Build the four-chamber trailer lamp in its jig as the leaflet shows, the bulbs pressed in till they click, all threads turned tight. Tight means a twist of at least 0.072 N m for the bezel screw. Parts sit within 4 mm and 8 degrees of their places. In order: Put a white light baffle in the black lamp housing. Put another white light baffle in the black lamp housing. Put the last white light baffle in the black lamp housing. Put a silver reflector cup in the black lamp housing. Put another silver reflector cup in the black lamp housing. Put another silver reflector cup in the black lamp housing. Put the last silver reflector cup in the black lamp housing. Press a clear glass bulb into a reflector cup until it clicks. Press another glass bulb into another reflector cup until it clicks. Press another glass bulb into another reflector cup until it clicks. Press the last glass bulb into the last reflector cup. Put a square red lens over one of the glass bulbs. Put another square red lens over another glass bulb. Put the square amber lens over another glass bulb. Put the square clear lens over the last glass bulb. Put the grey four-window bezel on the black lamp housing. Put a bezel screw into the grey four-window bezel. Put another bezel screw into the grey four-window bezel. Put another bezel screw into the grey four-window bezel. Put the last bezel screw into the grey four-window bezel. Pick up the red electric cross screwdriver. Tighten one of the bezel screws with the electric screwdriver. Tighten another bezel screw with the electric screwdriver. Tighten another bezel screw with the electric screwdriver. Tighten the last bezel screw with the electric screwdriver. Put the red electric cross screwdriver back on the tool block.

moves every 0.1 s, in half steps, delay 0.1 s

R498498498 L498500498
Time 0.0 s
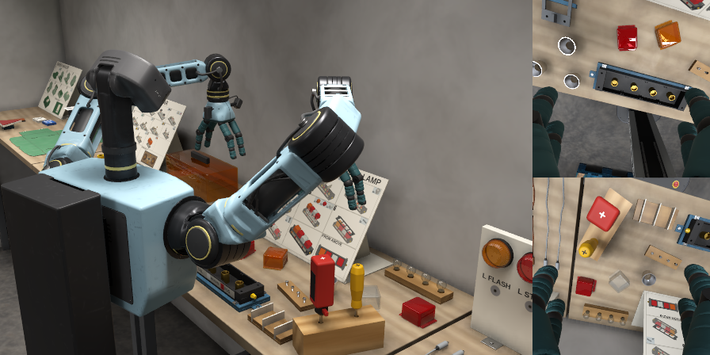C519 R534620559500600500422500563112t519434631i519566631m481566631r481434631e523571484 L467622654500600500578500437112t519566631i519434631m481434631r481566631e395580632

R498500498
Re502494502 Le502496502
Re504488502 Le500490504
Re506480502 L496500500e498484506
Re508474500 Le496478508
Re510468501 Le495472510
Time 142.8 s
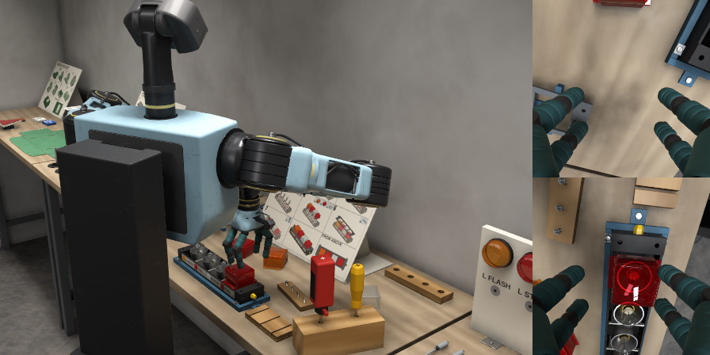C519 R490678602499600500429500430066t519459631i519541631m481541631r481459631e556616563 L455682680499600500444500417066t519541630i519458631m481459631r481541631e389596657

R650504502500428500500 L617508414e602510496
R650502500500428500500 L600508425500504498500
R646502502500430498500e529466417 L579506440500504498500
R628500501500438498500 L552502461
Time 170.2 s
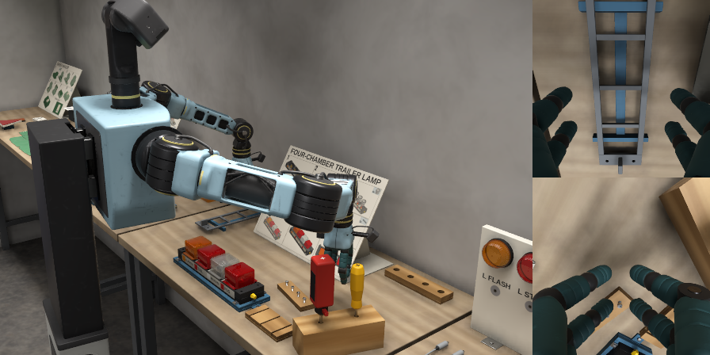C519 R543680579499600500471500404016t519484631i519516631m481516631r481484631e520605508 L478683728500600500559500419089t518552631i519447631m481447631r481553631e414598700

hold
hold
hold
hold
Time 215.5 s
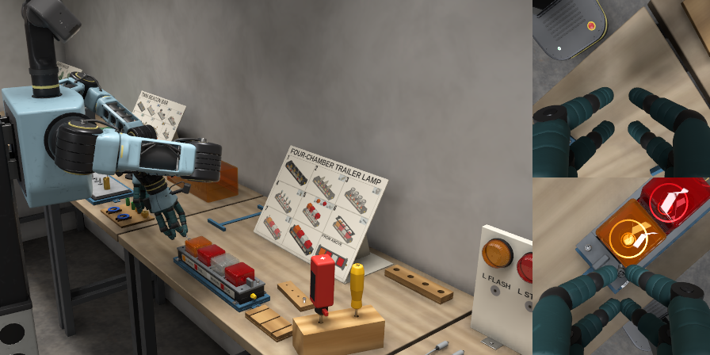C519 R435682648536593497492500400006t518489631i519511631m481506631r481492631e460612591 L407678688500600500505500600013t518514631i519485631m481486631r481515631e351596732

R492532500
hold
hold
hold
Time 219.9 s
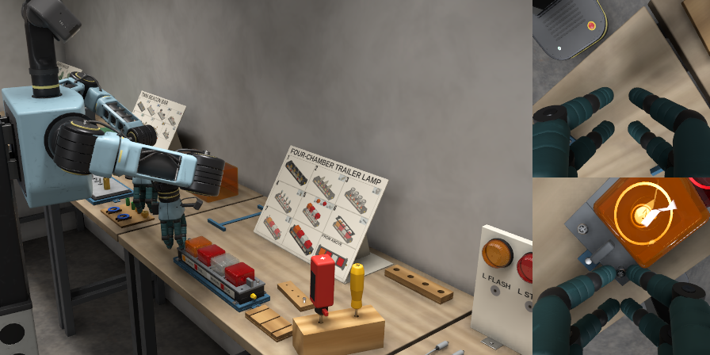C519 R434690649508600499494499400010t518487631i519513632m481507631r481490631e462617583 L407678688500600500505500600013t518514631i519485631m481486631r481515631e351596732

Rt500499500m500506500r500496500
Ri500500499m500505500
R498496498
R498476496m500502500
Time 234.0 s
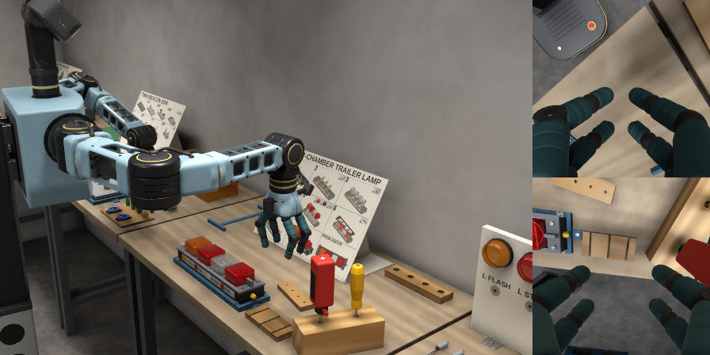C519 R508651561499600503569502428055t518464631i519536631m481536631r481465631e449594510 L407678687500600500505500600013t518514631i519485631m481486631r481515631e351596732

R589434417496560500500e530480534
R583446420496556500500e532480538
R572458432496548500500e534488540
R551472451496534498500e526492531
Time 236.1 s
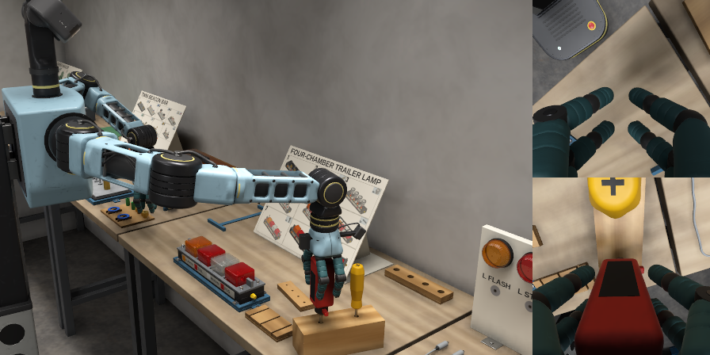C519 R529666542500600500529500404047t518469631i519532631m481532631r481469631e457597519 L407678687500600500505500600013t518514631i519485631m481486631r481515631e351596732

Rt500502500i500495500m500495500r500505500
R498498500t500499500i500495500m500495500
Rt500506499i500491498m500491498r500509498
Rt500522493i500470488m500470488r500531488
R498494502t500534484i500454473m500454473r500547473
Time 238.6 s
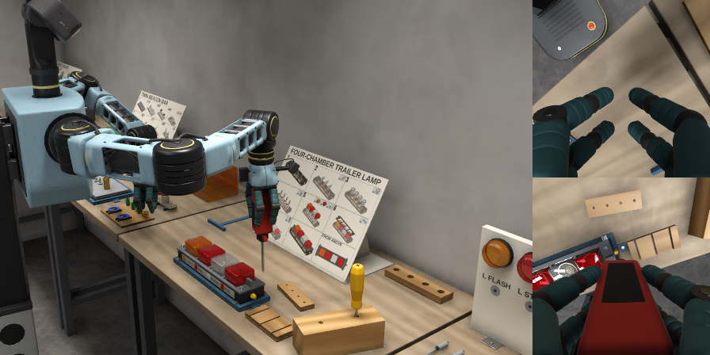C519 R495644590501600499528499404034t519475630i519526631m481526631r481475630e460591522 L407678687500600500505500600013t518514631i519485631m481486631r481515631e351595732

R409496625e541488586
R411498625
R411498623
R411496623
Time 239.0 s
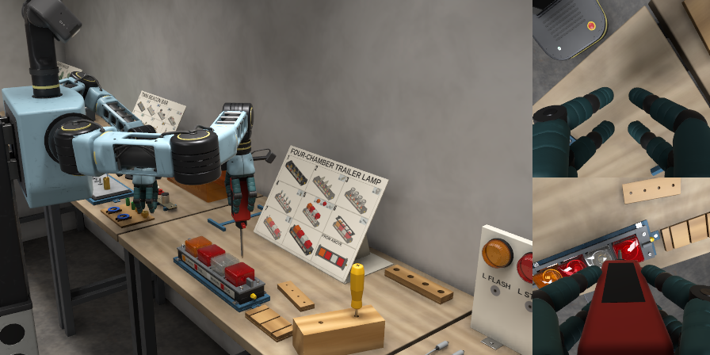C519 R482644609501600499528499404034t519475630i519526631m481526631r481475630e466590535 L407678687500600500505500600013t518514631i519485631m481486631r481515631e351596732

R411496623
R411498623
R411498623
R411498623t500534483i500450465m500450465
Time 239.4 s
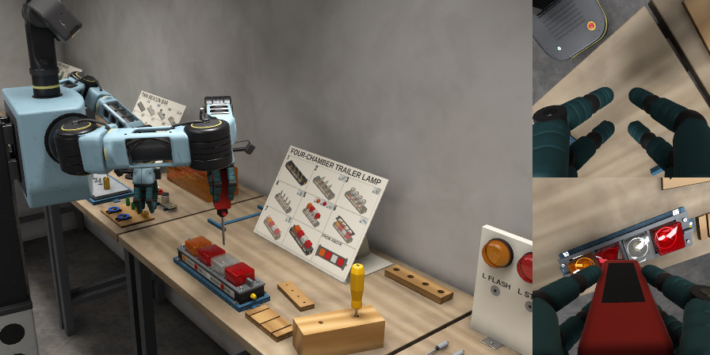C519 R468644628501600499528498404034t519475630i519526631m481526631r481475630e470589552 L407678687500600500505500600013t518514631i519485631m481486631r481515631e351596732

R411500621
R416504616
R431518594
R450530567
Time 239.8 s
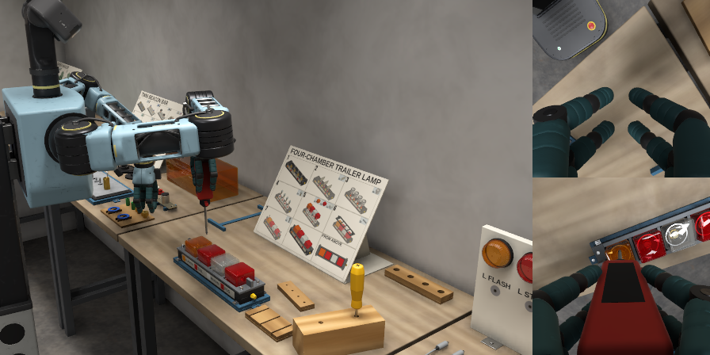C519 R457644645501600498528498404034t519475630i519526631m481526631r481475630e469589573 L407678687500600500505500600013t518514631i519485631m481486631r481515631e351596732

R472528537
hold
R496506502500500500500
R498500498
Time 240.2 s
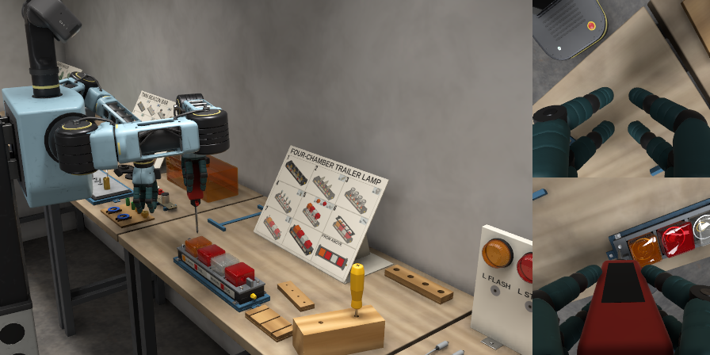C519 R449648656501600499529498404034t519475630i519526631m481526631r481475630e467591582 L407678688500600500505500600013t518514631i519485631m481486631r481515631e351596732

hold
hold
hold
hold
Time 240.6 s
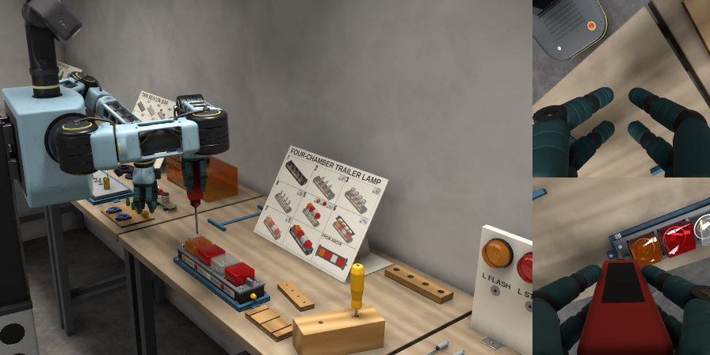C519 R449649656501600498528498404034t519475630i519526631m481526631r481475630e466591582 L407678688500600500505500600013t518514631i519485631m481486631r481515631e351596732

R500496494
hold
hold
Rt499533484i501450465m501450465r501549466
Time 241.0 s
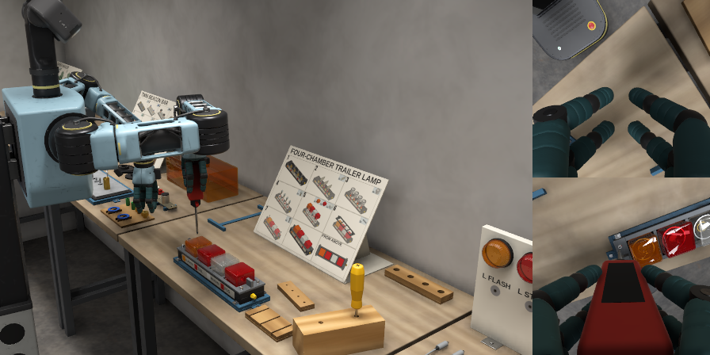C519 R449649656501600498529498404034t519475630i519526631m481526631r481475630e466591582 L407678688500600500505500600013t518514631i519485631m481486631r481515631e351596732

R498498496
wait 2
R500508496
R502518496
R504524498
R502522498
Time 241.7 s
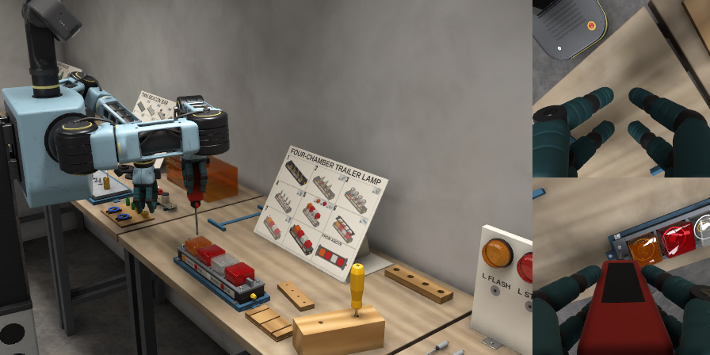C519 R449650656501600498529498404034t519475630i519526631m481526631r481475630e466592582 L407678688500600500505500600013t518514631i519485631m481486631r481515631e351596732

R500518498e500504500
R498512496
R498506496
hold
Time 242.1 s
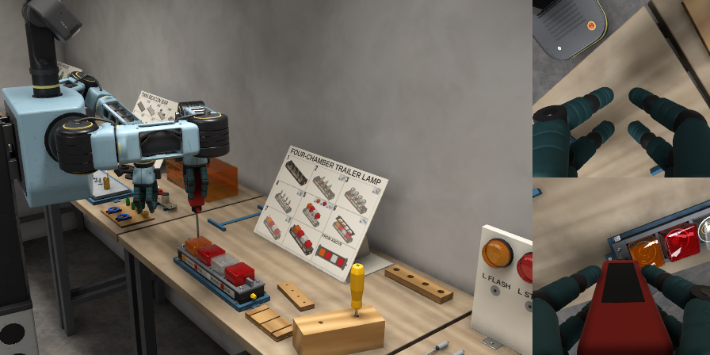C519 R449654656501600498528498404034t519475630i519526631m481526631r481475630e466593582 L407678688500600500505500600013t518514631i519485631m481486631r481515631e351595732

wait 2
R500500498
R500504498
R498508498
R498512496
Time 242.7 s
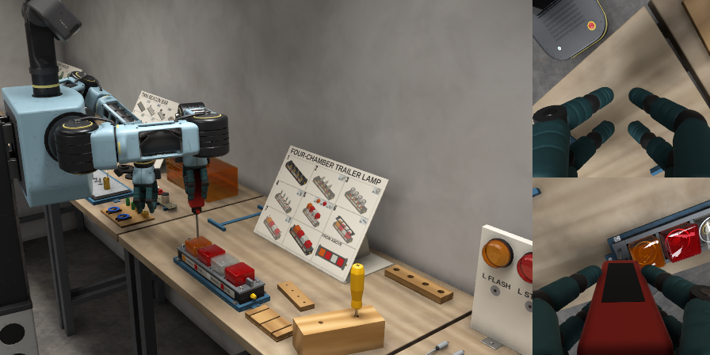C519 R449654656501600498528498404034t519475630i519526631m481526631r481475630e466593582 L407678688500600500505500600013t518514631i519485631m481486631r481515631e351595732

hold
hold
hold
hold
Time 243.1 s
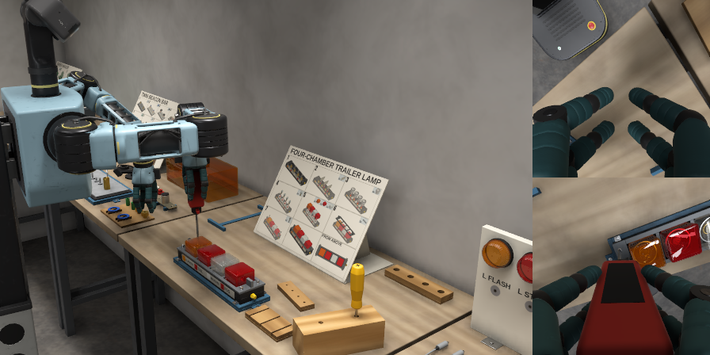C519 R449654656501600499528498404034t519475630i519525630m481526631r481475630e466593582 L407678687500600500505500600013t518514631i519485631m481486631r481515631e352595732

R500508496
R500508496
hold
hold
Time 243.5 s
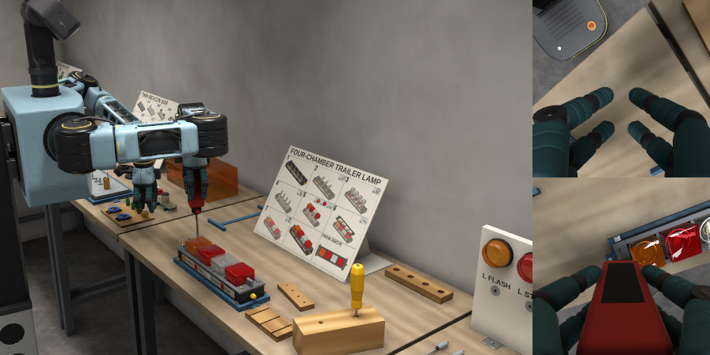C519 R449655656501600499528498404034t519475630i519525630m481526631r481475630e466593582 L407678687500600500505500600013t518514631i519485631m481486631r481515631e352595732

R500510496
hold
R500508496
Rt499533485i501450465m501450465r501549466
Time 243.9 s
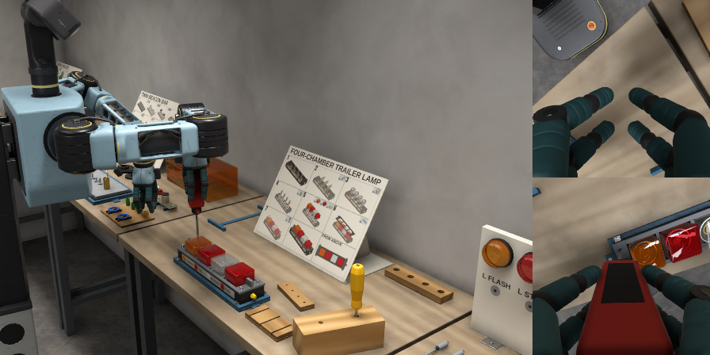C519 R449655656501600499528498404034t519475630i519525630m481526631r481475630e466593582 L407678687500600500505500600013t518514631i519485631m481486631r481515631e352595732

hold
R500510496i501450465m501450465r501549466
Ri501450465m501450465r501549466
Ri501450465m501450465r501549466
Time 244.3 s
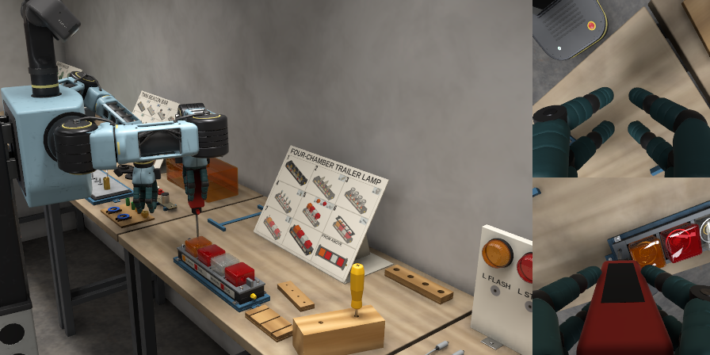C519 R449655656501600499528498404034t518475630i519525630m481526631r481475630e466593582 L407678688500600500505500600013t518514631i519485631m481486631r481515631e352595732

R498508496i501450465m501450465r501549466
Ri501450465m501450465r501549466
R498508496500502500500i501450465m501450465r501549466
Ri501450465m501450465r501549466
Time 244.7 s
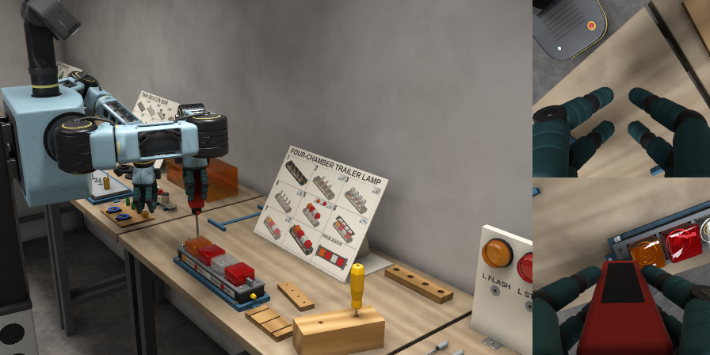C519 R449655656501600499528498404034t518475630i519525630m481526631r481475630e466594582 L407678687500600500505500600013t518514631i519485631m481486631r481515631e352595732

R500510496i501450465m501450465r501549466
Ri501450465m501450464r501549466
R500508498
hold
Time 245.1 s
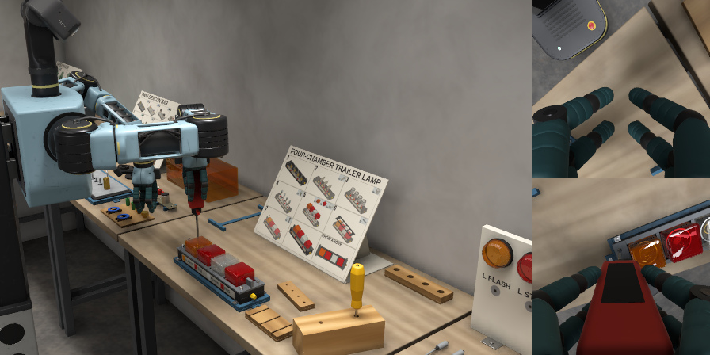C519 R449655656501600499528499404034t518475630i519525630m481526631r481475630e466594582 L407678687500600500505500600013t518514631i519485631m481486631r481515631e352595732

hold
R498510496
hold
R498508496
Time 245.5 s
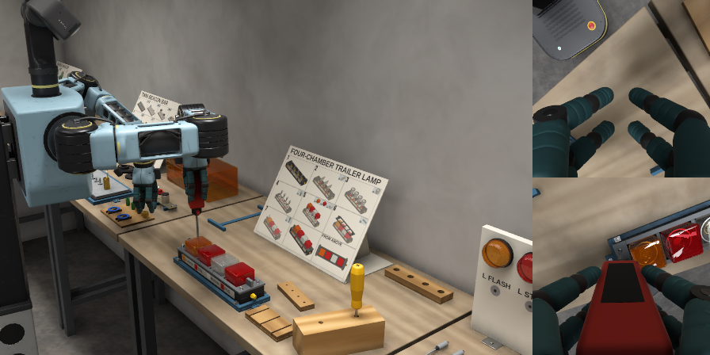C519 R449655656501600499528498404034t518475630i519525630m481526631r481475630e466594582 L407678687500600500505500600013t518514631i519485631m481486631r481515631e352595732

hold
R500508496
hold
R500510496
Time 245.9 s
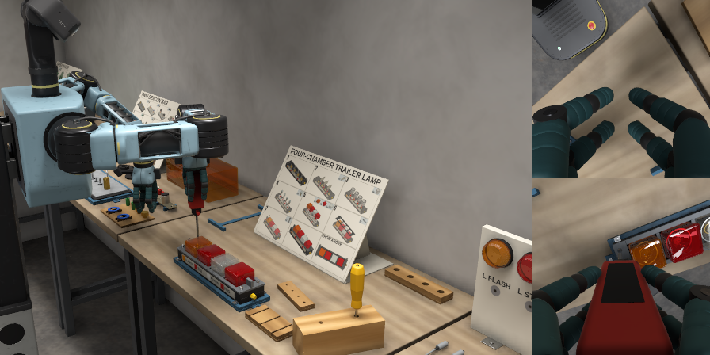C519 R449655656501600499528499404034t518475630i519525630m481526631r481475630e466594582 L407678687500600500505500600013t518514631i519485631m481486631r481515631e352595732

hold
hold
hold
hold
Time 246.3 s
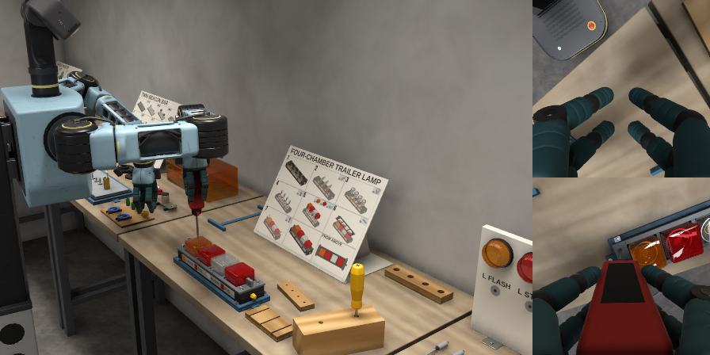C519 R449656656501600499528499404034t518475630i519525630m481526631r481475630e466594582 L407678687500600500505500600013t518514631i519485631m481486631r481515631e351595732

hold
hold
hold
R498508496500502500500
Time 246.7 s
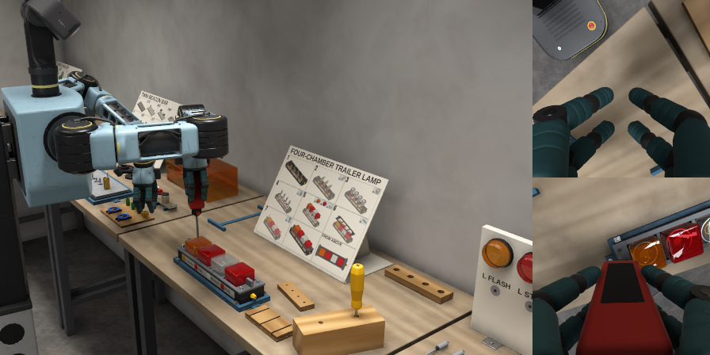C519 R449656656501600499528499404034t518475630i519525630m481526631r481475630e466594582 L407678687500600500505500600013t518514631i519485631m481486631r481515631e352595732

hold
R500510496
hold
R500508496i501452466m501449464r501548466
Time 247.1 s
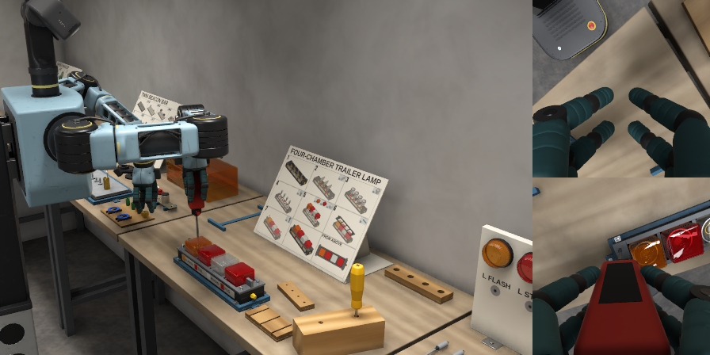C519 R449656656501600499528499404034t518474630i519524630m481526631r481475630e466594582 L407678688500600500505500600013t518514631i519485631m481486631r481515631e352595732

hold
R500510496t500535484i501453467m501449464r501548467
hold
hold
R500508496
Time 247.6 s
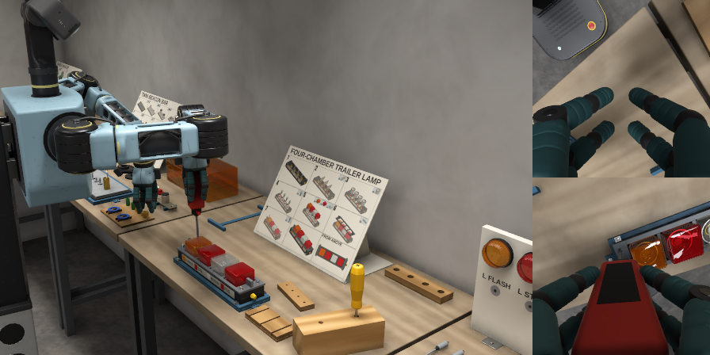C519 R449656656501600499529499404034t518474630i519524630m481526631r481476630e466594582 L407678687500600500505500600013t518514631i519485631m481486631r481515631e352595732

hold
hold
R500510496
hold
hold
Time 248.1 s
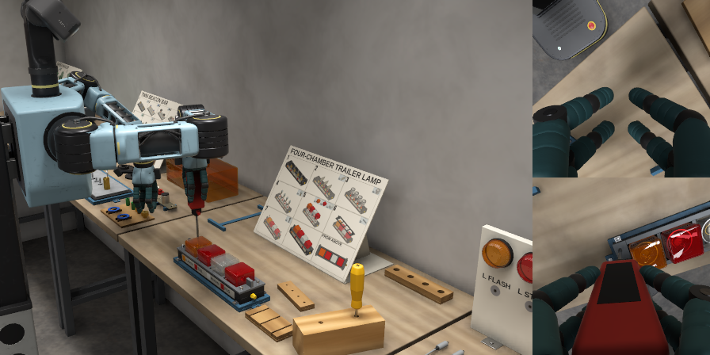C519 R449656656501600499529499404034t518474630i519524630m481526631r481475630e466594582 L407678687500600500505500600013t518514631i519485631m481486631r481515631e352595732

R500508496
hold
hold
R500510496500504500500
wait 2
R500506496500492500500
R500498496500482500500
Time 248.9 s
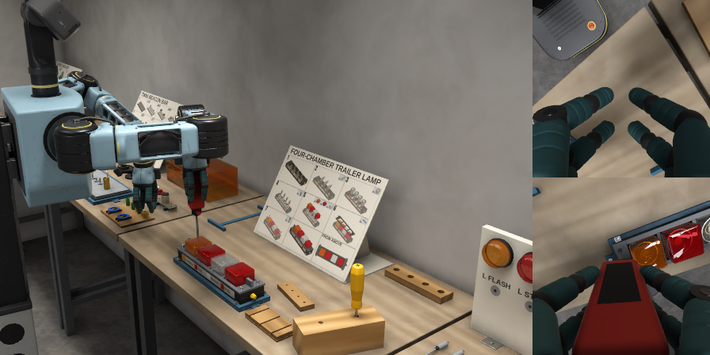C519 R449656656501600499528499404034t518474630i519524630m481526631r481475630e467594582 L407678687500600500505500600013t518514631i519485631m481486631r481515631e352595732

R498480496500482500500
R494460494
R473452480
R450458463498498500500
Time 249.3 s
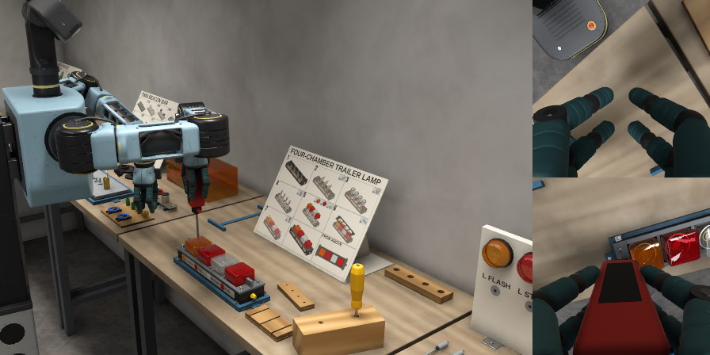C519 R449653656501600499536499407034t518474630i519524630m481526631r481475630e467593582 L407678688500600500505500600013t518514631i519485631m481486631r481515631e351595732

R436478456
R438494457
R458502470498500500500
hold
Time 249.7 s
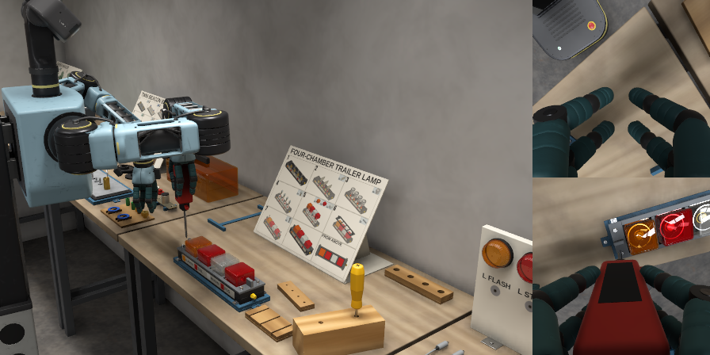C519 R442649650501600499537498407034t518474630i519524630m481526631r481475630e467591579 L407678687500600500505500600013t518514631i519485631m481486631r481515631e351595732

hold
hold
hold
hold
R498504498
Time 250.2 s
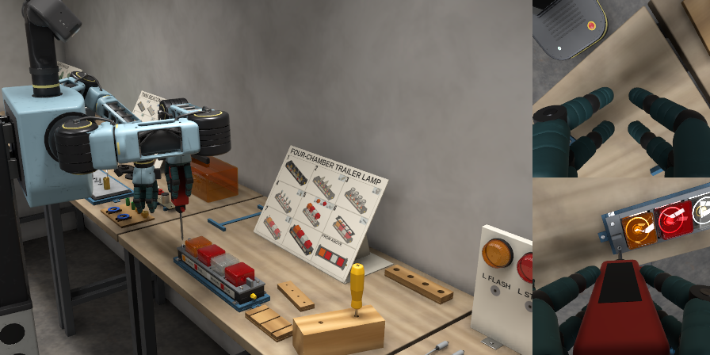C519 R439650648501600498537497407034t518474630i519524630m481526631r481475630e467591579 L407678688500600500505500600013t518514631i519485631m481486631r481515631e351595732

R500512500
R500518500
R500518500
R500514498
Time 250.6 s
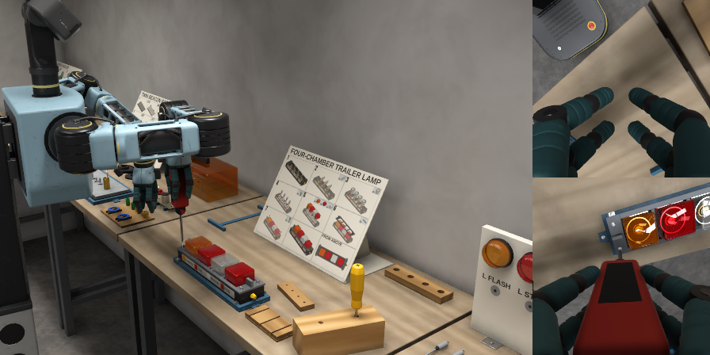C519 R439652649501600498537498407034t518474630i519524630m481526631r481475630e467592579 L407678688500600500505500600013t518514631i519485631m481486631r481515631e351595732

R498510496
R498506496
hold
hold
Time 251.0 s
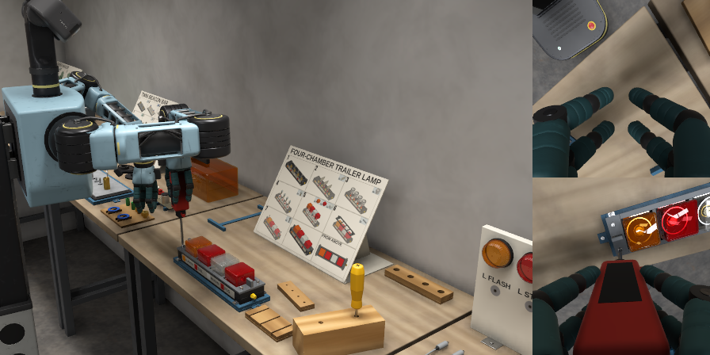C519 R439654649501600498537497407034t518474630i519524630m481526631r481475630e467593579 L407678688500600500505500600013t518514631i519485631m481486631r481515631e351595732

hold
hold
R498502498
R498506498
R498510498
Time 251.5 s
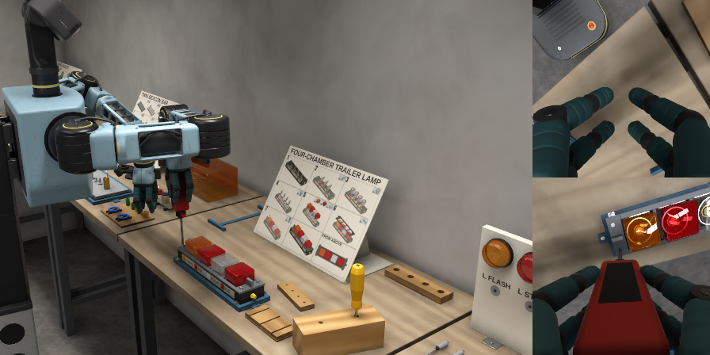C519 R439654649501600498537497407034t518474630i519524630m481526631r481475630e467593579 L407678688500600500505500600013t518514631i519485631m481486631r481515631e351595732

R500514496
R500512496
R500510496
hold
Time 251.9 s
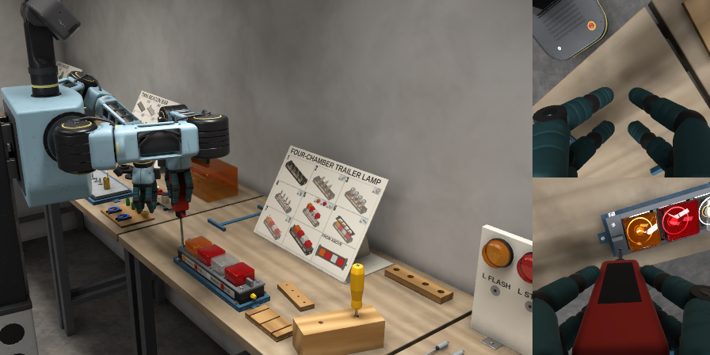C519 R439655649501600498537498407034t518474630i519524630m481526630r481475630e467593580 L407678687500600500505500600013t518514631i519485631m481486631r481515631e352595732

R500508498
hold
hold
hold
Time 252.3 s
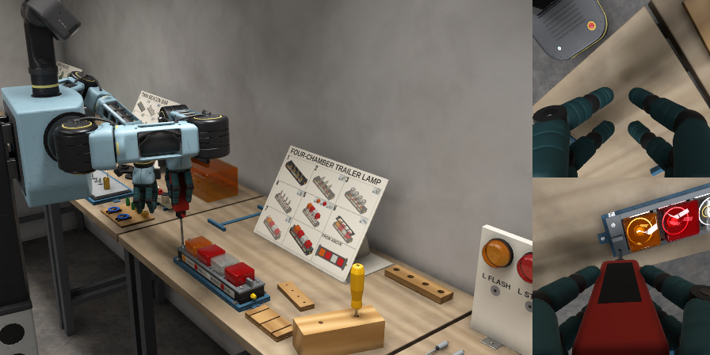C519 R439655649501600498537497407034t518474630i519524630m481526630r481475630e467593580 L407678687500600500505500600013t518514631i519485631m481486631r481515631e352595732

hold
hold
R498508496
hold
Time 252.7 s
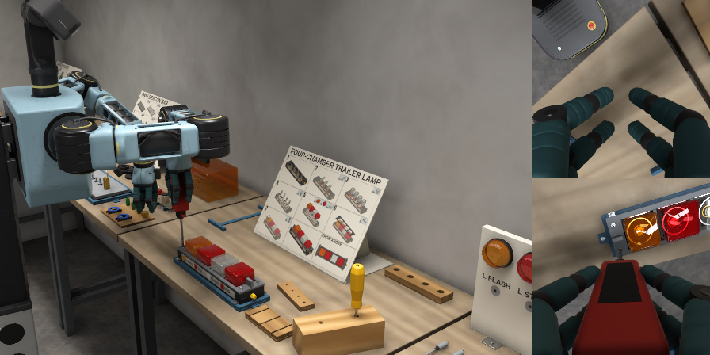C519 R439655649501600498537497407034t518474630i519524630m481526630r481475630e467593580 L407678687500600500505500600013t518514631i519485631m481486631r481515631e352595732

hold
hold
R500508496500502500500
hold
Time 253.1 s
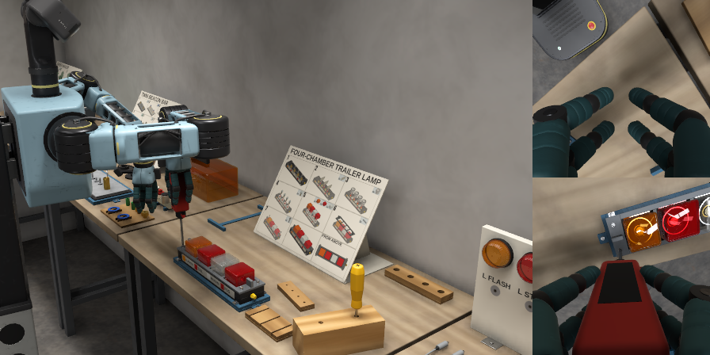C519 R439655649501600498537497407034t518474630i519524630m481526630r481475630e467593580 L407678687500600500505500600013t518514631i519485631m481486631r481515631e351595732

hold
hold
hold
R500508496
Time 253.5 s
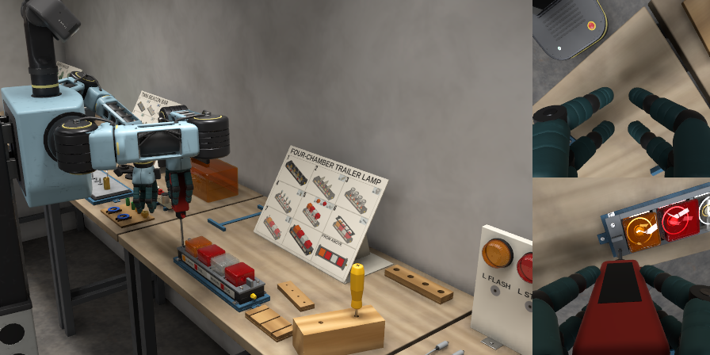C519 R439655649501600498536497407034t518474630i519524630m481526630r481475630e467593580 L407678687500600500505500600013t518514631i519485631m481486631r481515631e351595732

hold
hold
R498508498
hold
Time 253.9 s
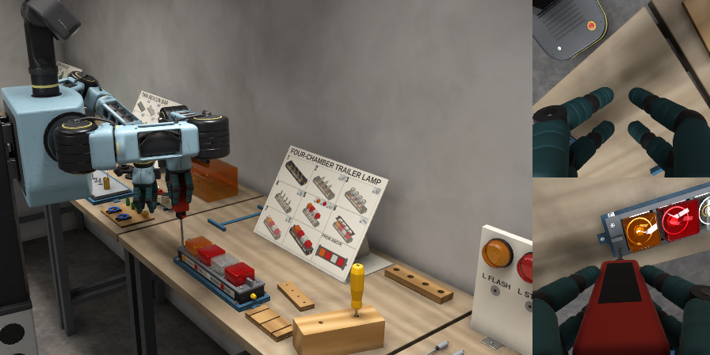C519 R439655649501600498536497407034t518474630i519524630m481526630r481475630e467593580 L407678687500600500505500600013t518514631i519485631m481486631r481515631e351595732

hold
R500508496
hold
R500510496
